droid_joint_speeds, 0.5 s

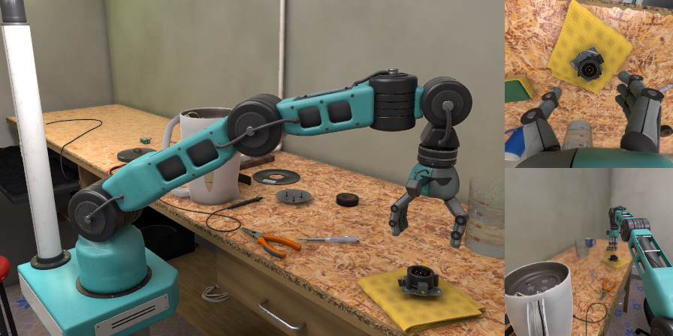R joints 58 54 33 -1 93 -157, 356 -537 125, 0 0 -100, -17 99 0, 78, tips 0 -47 122, 19 46 123, 0 46 123, -19 46 123. Camera -335 -867 467, 63 71 -31, 75 -66 0

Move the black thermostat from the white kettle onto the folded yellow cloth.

[0.00, 0.01, -0.02, 0.00, 0.02, 0.00, 0.25, 0.000, 0.000, 0.000, 0.000, 0.000, 0.000, 0.000, 0.000, 0.000, 0.000, 0.000, 0.000]
